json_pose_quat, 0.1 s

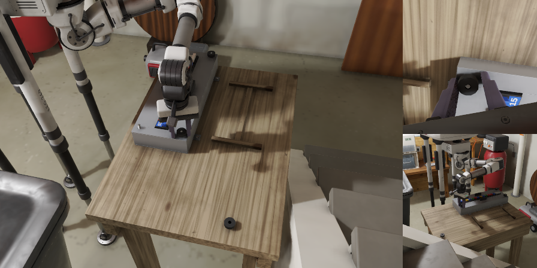R 575 -234 75, 0 0 -100, -98 -20 0, 36. Base. Camera 711 -937 856, -7 67 -74, 100 7 -4
{"arm": {"position": [0.575, -0.234, 0.075], "rotation": [0.001, -0.774, 0.634, -0.001], "gripper": 0.036}, "base": [0.000, 0.000, 0.000]}

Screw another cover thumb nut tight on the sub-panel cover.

{"arm": {"rotation": [0.001, -0.910, 0.416, -0.001]}}
